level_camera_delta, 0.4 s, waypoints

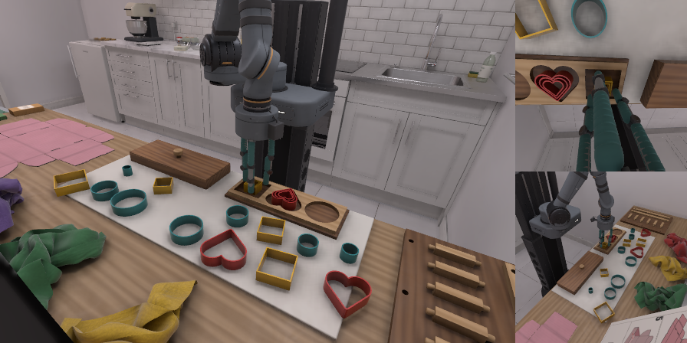R 9 392 625, 1 100 0, -96 1 -28, 49. Camera 437, 2 50 86, 100 -4 0

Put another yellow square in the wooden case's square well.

R458461500500501500513
